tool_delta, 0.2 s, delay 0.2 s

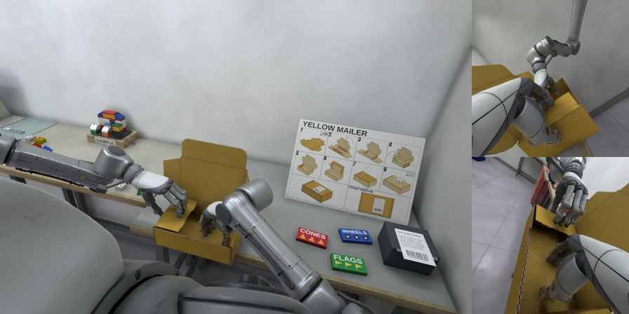R -26 618 580, 0 100 0, -76 0 65, 50, tips 13 18 134, 25 84 135, 7 84 135, -12 84 132. L -163 566 617, 42 90 -11, -87 44 23, 51, tips 13 -17 134, 25 -83 135, 6 -83 135, -11 -85 131. Base. Camera 1437, 3 50 86, 100 -6 0

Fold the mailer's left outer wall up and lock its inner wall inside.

R501498512501500500485t501505500i500501500m499500501r500500500 L499498507481501503497t501496500i500500500m501499501r500499500 B500500500
